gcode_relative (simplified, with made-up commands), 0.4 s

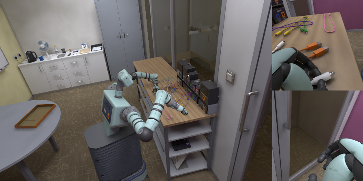R 426 -479 243, 52 6 -85, 10 -99 0, 15, tips 14 20 90, 14 59 92, 6 36 62. L 601 213 1, -57 -12 -81, -22 98 0, 3, tips 15 -26 91, 16 -45 92, 5 -38 52. Base. Camera -223 -1237 1013, 34 80 -49, 88 -45 -13

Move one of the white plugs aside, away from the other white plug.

T2 G91 G1 X0.1 Y-0.1 Z0.8 A0.0 B0.0 C0.0 S6.1
T2 M100 (thumb) -1.1 11.8 3.4
T2 M100 (index) -2.2 -12.0 4.8
